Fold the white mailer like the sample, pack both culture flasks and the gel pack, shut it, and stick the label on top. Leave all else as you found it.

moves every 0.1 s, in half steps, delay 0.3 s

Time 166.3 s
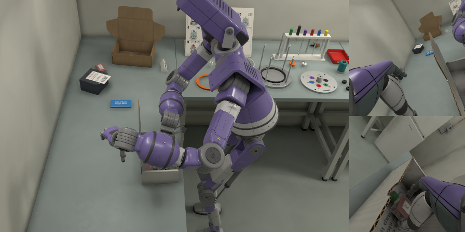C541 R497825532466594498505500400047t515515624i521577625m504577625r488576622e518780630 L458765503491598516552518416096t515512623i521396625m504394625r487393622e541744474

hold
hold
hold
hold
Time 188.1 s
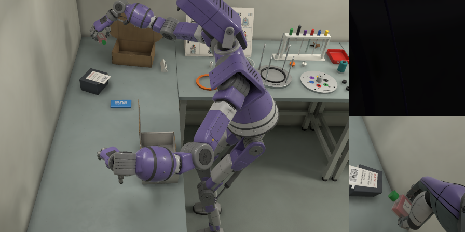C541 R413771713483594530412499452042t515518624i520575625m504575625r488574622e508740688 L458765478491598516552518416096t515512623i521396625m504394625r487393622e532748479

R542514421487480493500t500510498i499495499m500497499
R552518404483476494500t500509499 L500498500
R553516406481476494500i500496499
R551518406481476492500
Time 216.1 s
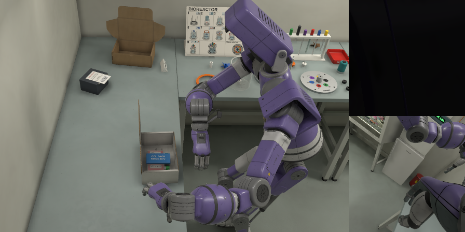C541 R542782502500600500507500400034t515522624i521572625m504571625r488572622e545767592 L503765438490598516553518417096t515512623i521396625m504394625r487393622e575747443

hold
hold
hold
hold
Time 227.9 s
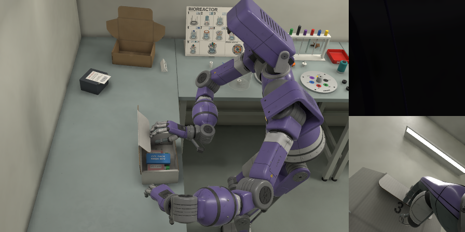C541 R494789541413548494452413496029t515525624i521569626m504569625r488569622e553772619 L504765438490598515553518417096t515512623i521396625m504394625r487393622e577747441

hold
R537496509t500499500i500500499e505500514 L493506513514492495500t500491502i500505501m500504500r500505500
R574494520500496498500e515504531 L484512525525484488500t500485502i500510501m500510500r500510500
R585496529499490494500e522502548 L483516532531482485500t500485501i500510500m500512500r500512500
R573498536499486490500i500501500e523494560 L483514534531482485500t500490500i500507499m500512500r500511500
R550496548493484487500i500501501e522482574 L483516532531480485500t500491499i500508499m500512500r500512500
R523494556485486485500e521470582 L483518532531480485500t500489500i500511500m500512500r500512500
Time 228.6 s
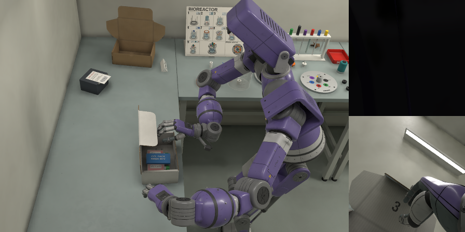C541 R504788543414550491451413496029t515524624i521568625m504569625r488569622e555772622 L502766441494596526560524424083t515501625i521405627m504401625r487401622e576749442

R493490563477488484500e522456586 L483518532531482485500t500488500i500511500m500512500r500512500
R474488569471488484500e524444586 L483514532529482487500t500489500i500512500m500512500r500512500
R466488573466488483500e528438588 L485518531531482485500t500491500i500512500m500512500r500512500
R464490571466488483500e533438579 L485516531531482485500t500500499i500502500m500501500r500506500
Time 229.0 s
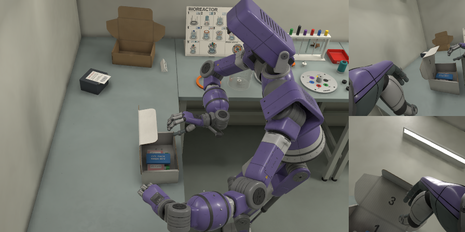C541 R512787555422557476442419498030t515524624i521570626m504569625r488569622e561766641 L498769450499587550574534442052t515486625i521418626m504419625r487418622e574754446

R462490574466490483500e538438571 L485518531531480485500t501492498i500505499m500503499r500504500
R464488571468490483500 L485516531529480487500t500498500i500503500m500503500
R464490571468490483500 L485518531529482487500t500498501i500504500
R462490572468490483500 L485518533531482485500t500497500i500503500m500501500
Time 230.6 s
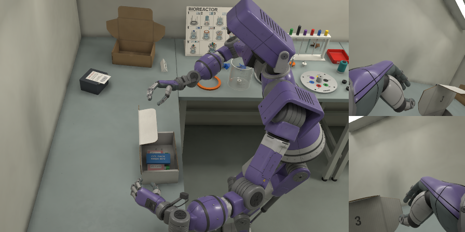C541 R491781595455545423414455524030t515524624i521569626m504569625r488569622e590752669 L488778471490540591596527499030t515476624i521431625m504431625r487430622e580775461

R466502519467490485500e479536468 L485518533529482485500
R464504503467488485500e462518475 L485520535531480485500
R465508487466488483500e456510478 L485518537531480485500
R468512473468490483500e454508476 L487518537531480485500
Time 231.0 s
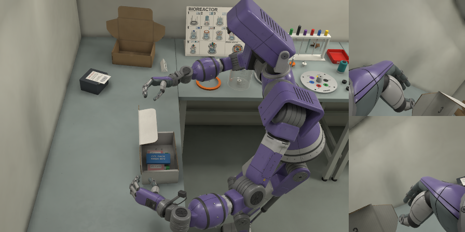C541 R484781602465531411408473526030t515524624i521569626m504569625r488569622e594768659 L485781478481521596598515516030t515476624i521431625m504431625r487430622e583782469

R467516465468490483500e451508472 L489516533529482487500
R466518459468490481500e449506470 L494510519517490492500
R471518462472492482500e453504472
R482510477483494491500e472502482 L500500500
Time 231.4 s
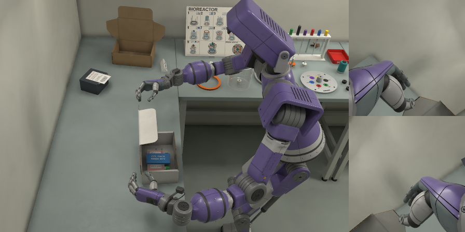C541 R478782598475514404403489523030t515524624i521569626m504569625r488569622e586770655 L482784485470504595595502530030t515476624i521431625m504431625r487430622e586786476

hold
hold
hold
R502500480t500503500i500496500m500498501r500497500 L504500518500498500500t500498500i500503500m500503500r500504500
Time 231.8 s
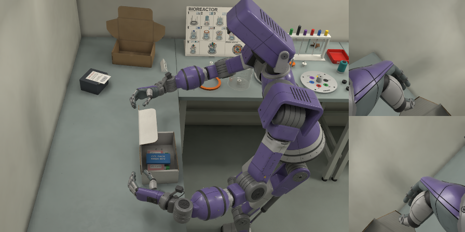C541 R473784592482500402402501518030t515524624i521569626m504569625r488569622e577771650 L481784487467501595595498533030t515476624i521431625m504431625r487430622e588788479

R503500464500498500500i500498499m501500500e494500497 L505500534500498502500i500501500m500501500
R504500472t501509499i500495499m500498500e494498499 L505500530t500493499i500504499m500502499e521504490
Rt500501500i500499500m500499500r500499500e498498500 Lt500497500i500502500m500502500e524490454
Rt500505499i500496500m500498500 Lt500497500i500503500m500502500e521480440
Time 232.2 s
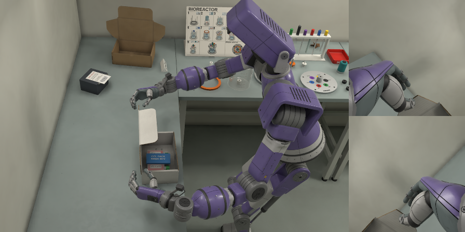C541 R474784589482500402402501518027t515526624i521567626m504568625r488568622e577771650 L481784489467500594594498533028t515475624i521432625m504433625r487432622e588789480

Rt500498500i500500501m500498500 Lt500501501i500500501e517476440
Lt500497500i500502500m500501500e513474445
Lt500501500i500499500m499500500e510474451
Re495488508 Lt500501500i500499500
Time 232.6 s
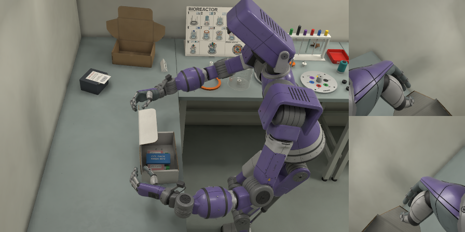C541 R474784587482500402402501518019t515531624i521564625m504566625r488566622e576771649 L482784492467500594594499533021t515471624i521435625m504435625r487434622e593788473

Re489478517 Li500499500
Re488474519 L500500502
Re485472517 Lm501500500
Re485472515
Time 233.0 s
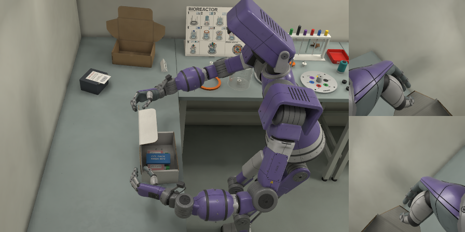C541 R474784587482500402402501518022t515528624i521565626m504565625r488566622e575769651 L482784492467500594594499533022t515471624i521434625m503435625r487434622e594783464

R500500500e485474513
Re485474511
Re485472511
Re483472510
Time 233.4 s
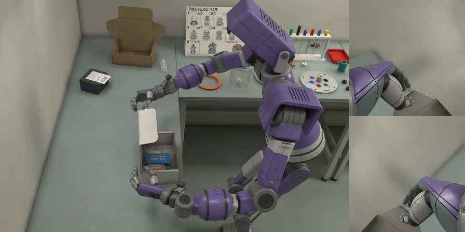C541 R474784587482500402402501518022t515528624i521565626m504565625r488566622e573764653 L482784492467500594594499533022t515472624i521434625m504435625r487434622e594783464

Re483472510
Re481470508
Re480470506
Re480468504
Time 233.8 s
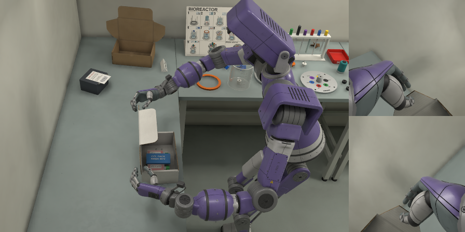C541 R474784587482500402402501518022t515528624i521565626m504565625r488566622e570759656 L482784492467500594594499533022t515472624i521434625m504435625r487434622e594783464

Re478468504
R500500498t500502500i500495499m500497500r500497500e478472502 L500500504t500497500i500503500m500503500r500504500
R501500484t500503500i500493499m500495500r500495500e486486497 L501500516500498500500t500496500i500505500m500505500r500505500
R502498472t500503501i500494500m500495500r500495500e491502493 L503498530t500496500i500505500r500506500
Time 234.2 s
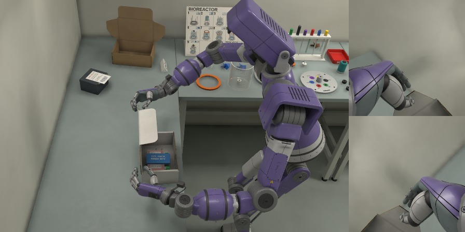C541 R474784587482500402402501518022t515528624i521565626m504565625r488566622e566752657 L482784492467500594594499533022t515472624i521434625m504435625r487434622e594783464

R505502465t500503500i500496500m500495500r500495500 L501502534t500496500i500505500m500505500r500506500
R504502472t500504500i500495500m500495500r500495500 L498500528t500496500i500505500m500505500r500506500
R500498482t500505500i500495500m500495500r500495500 L497500516t500496500i500505500m500505500r500506500
Ri500495500m500495500r500495500 Lt500496500i500506500m500505500r500506500
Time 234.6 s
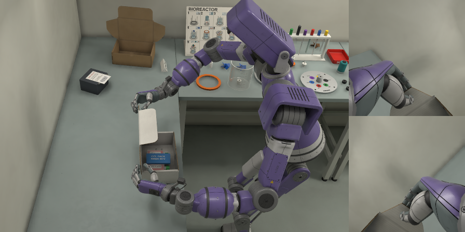C541 R474784583482500402402501518013t515531624i521559626m504560625r488561622e562749657 L482784496466500594594499534013t515468624i521439625m504439625r487440622e595784465

Rt500504500i500495500m500495500r500495500 L500500500t500496500i500506500m500505500
Rt500505500m500496500r500495500 Lt500498500m500505500r500501499
Rt500501499i500498499m500499499r500495500 Lt500494498i500503498m500501499r500503499
R504500500500504502500t500508497i499495498m500499499r500498499 L504500502500496500500t501488495i499505497m500501498r501503499
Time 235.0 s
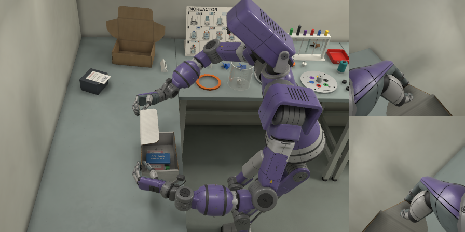C541 R475784580483500402402501517003t515536624i521553626m504554625r488555622e562751656 L482784499466500594594499534003t515463624i521446626m504446625r487447622e595784466

R516500499500518502500t501515494i499492496m500497498r500497499 L514502505500482500500t502483493i499508496m500502497r501503499
R530500497500530500500t502518493i499491496m500496498r501497498 L527502506500470500500m500503498r501504498
R538500493500534500500 L533500511500466500500m500504498e558488469
R535500489500534500500m501496498r501496498 L532496517500466500500t501486495e538458430
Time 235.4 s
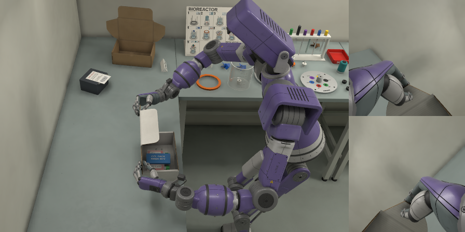C541 R475784580480500402402500520000t515537624i521551626m504552625r487552622e563751656 L482784499463500593593499537000t515462624i521448625m504447625r487447622e596785466

R533498483500534500500t501516495m501495498 L530496525502466500500i499509496e507436413
R532500475500534500500t501515495i499489496r500497498e527538482 L533502529502466500500i499510496e493452440
R531502467500536500500t501514495 L529502534500464500500e495490488
R531502463500538500500 L524502540500462498500e498524526
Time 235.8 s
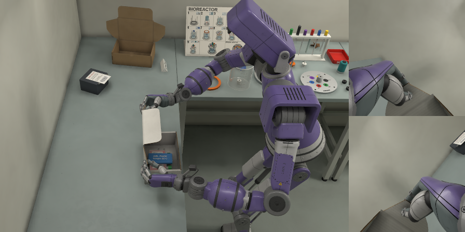C541 R481784579456500410410500544000t516539623i521552626m504552625r488552622e577764657 L488784501441501581581500559000t515460623i521447625m504447624r487447622e606782459

R525504460500538500500 L518504541500464498500
R518506458500536498500r501500500 L512504541500464500500r500501500
R514506459500534498500 L508504541500466500500
R510504459500534500500 L504504542500466498500
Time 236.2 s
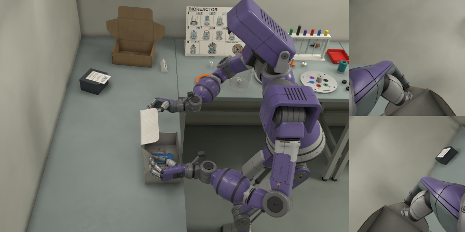C541 R487783575433500425425500567000t516539624i521552626m504552625r487551621e581771652 L493783506421501562562500579000t515461624i521448625m504448624r488449621e606778454

R509506459500530500500 L501504540502470498500
R508508457500528500500 L501506540502474500500
R513512465498516504500 L507512534500484504500
R520518478499504508500 L516518523501496508500
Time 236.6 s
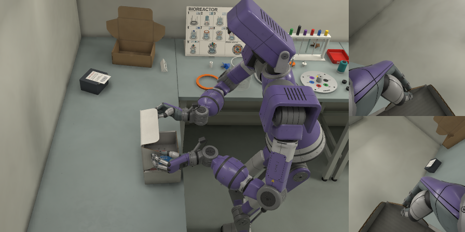C541 R489784570416501445445500584000t516538624i521552626m504553625r488552621e582782638 L494784512408501539539500592000t515462624i521447625m504446624r487448622e606788469

R525524488499496512500m500491496r500499499 L523524516501504510500m500508498r501504498
R527530492499494512500 L525528512499506512500
R525534492499494510500e510502503 L523532510499506510500
R522536494499496510500 L523536508501506508500t503485495m501509496
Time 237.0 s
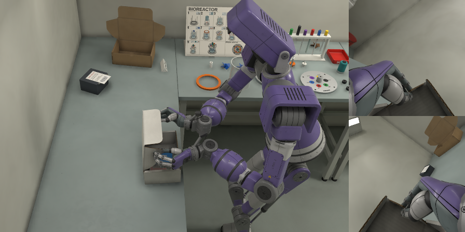C541 R493785567410497457457498590002t516538624i521554626m504555626r488553622e583788627 L497785515404496527527502596002t515462624i521446626m504444626r487446623e606793481

R520538496499496510500m501490495r499500500 L521538506499506508500
R520538498499494510500 L518540504499504510500
R518538498499494510500 L516540503499504510500
R514540501499496510500t501515495i499486494r501499500 L514542501499504508500e497498494
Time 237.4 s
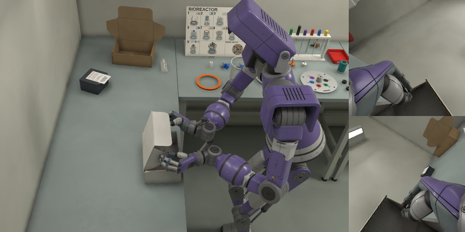C541 R499791567411488457457495590001t515538624i521554626m503555626r488553621e586789628 L504790516405487528527505596002t514462624i521446626m504444627r488447622e610793480

R510536501499498510500 L510538497501504506500
R508532501501496508500 L506534497500502504500
R504522500501496506500 L502522500498502502500
L498512502
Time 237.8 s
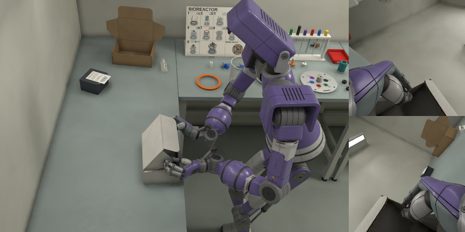C541 R503798569412479456457492590000t515538624i523553626m504553626r488553621e589790626 L508798515407479529527508596000t514461624i521446626m504446626r488447622e611792480

hold
hold
R498500500500500500500
Lt504485495m500507496r500502499
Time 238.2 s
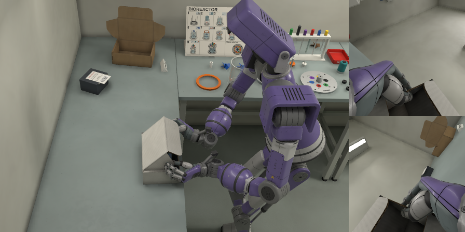C541 R504801570413477456457491590000t515538624i523552626m504553625r488553621e589790626 L509800514407477529527509596000t515462624i521447625m504446626r488447622e610793480

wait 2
R500500500500500500500
hold
Rt503516494i497489495r500499499
hold
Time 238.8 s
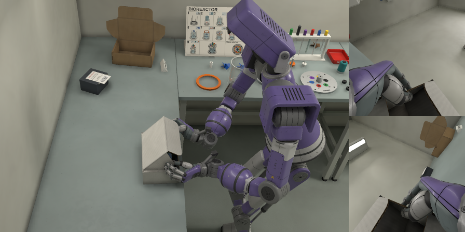C541 R504801570413477457458491590000t515538624i523552626m504553625r488553621e589790625 L509800514407477529527509596000t515462624i521447625m503446625r487447622e610793480

hold
R500500500500500500500
hold
hold
hold
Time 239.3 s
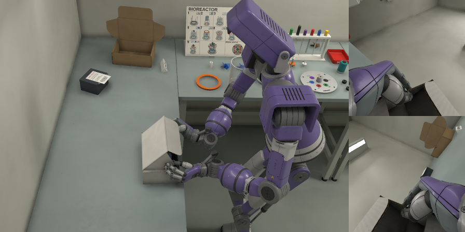C541 R504801570413477457458491590000t515538624i520552625m504552625r488552621e589790625 L509800514407477529527509596000t515462624i521447625m503446625r487447622e610793480

Rt502510497i500493498m500495498r500501500
Rt500502499i500498499m500499499r500501500
Rt500499500i500501500m500501500
Rt500499500m500501500r500501500
Rt500499500i500502500m500502500r500502500
Rt500498500i500502500m500502500r500503500
Rt500493500i500512501m500508500r500508500
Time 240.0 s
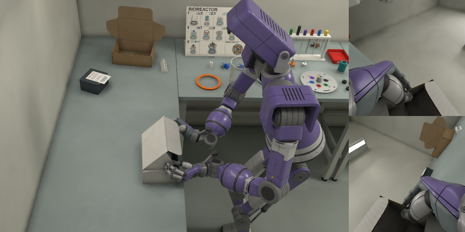C541 R504800570413477458458491591003t515536624i521553626m503554626r488554621e589790625 L509800514407477529527509596000t515462624i521447625m503446625r487447622e610793480

Rt500492500i500511500m500510500r500510501
Rt500495500 L498504502
Rr500504501
hold
hold
